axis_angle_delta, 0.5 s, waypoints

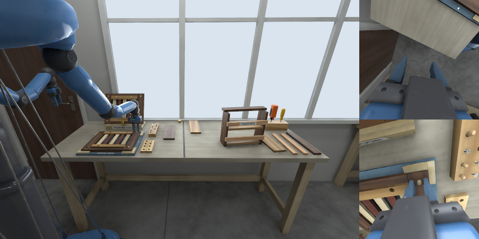R 555 -445 54, 0 0 -100, -23 -97 0, 24. L 671 113 291, 6 -1 -100, -100 -1 -6, 63. Base. Camera -696 -516 648, 90 -21 -38, -23 -97 0

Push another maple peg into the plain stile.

right position: -6.7 -3.5 3.1; rotation: -0.33 -0.94 -0.14 0.1
left position: 0.0 0.0 0.0
base: 0.0 0.0 0.0
